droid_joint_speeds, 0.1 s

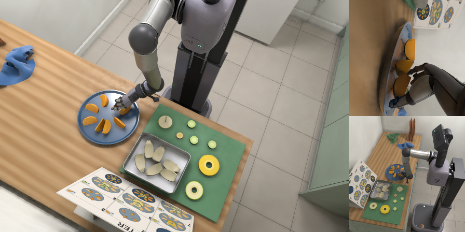R joints 110 -9 11 122 56 78 -47, 405 -210 31, 6 -75 -66, 98 -7 17, 49, tips 13 -3 105, 13 81 105, 5 37 62, -8 34 55. Torso joints 829. Base. Camera 800 160 1016, -42 -11 -90, -44 89 10

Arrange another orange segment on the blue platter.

[0.00, 0.00, 0.00, 0.00, 0.00, 0.00, 0.00, 0.48, 0.000, 0.000, 0.000, 0.000, 0.000, 0.000, 0.000, 0.000, 0.000, 0.000, 0.000, 0.000, 0.000, 0.000, 0.000, 0.00]
